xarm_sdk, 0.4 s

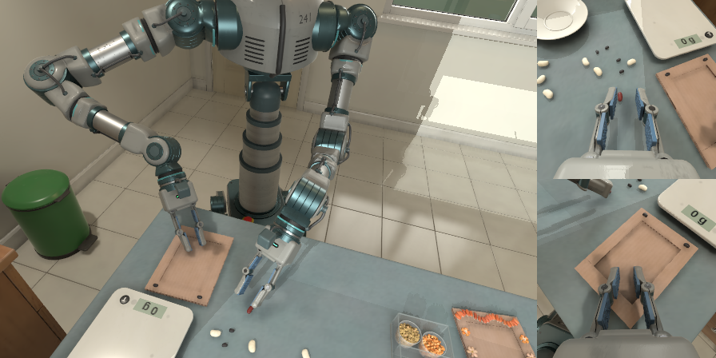R 471 -245 22, 65 26 -71, 37 -93 0, 22. L 623 -137 38, 50 -56 -66, -75 -67 0, 30. Base. Camera 941 -207 624, -73 19 -66, 18 98 8
right.set_servo_cartesian([471.0, -244.8, 21.9, 180.0, -44.6, 21.6])
right.set_gripper_position(195)
left.set_servo_cartesian([623.0, -136.6, 37.5, 179.8, -48.6, -48.1])
left.set_gripper_position(263)
base.move(0.0, 0.0, 0.0)

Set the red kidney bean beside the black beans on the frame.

right.set_servo_cartesian([471.0, -244.9, 19.3, 180.1, -44.4, 21.5])
left.set_servo_cartesian([631.1, -137.7, 17.8, 180.5, -48.9, -48.6])
base.move(0.1, -0.2, 0.0)
